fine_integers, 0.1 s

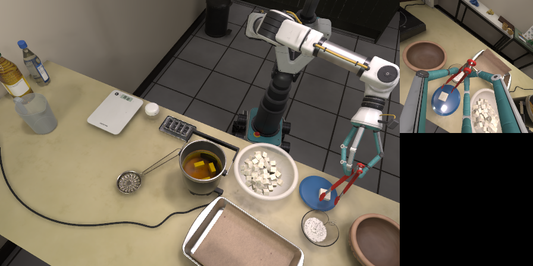R 737 143 261, 76 -9 -64, -12 -99 0, 13, tips 0 -29 199, 4 3 199, -4 4 200. Base. Camera 1233 -253 1040, -57 -9 -82, -20 98 3
73675,14269,26052,27965,-1726,13021,1337,0,-2857,19889,433,313,19860,-393,361,19964,0,0,0

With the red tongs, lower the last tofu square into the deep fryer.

73856,14272,25125,28103,-1646,12944,0,0,-1964,19683,-469,-216,19459,716,-405,19453,-5,-13,1
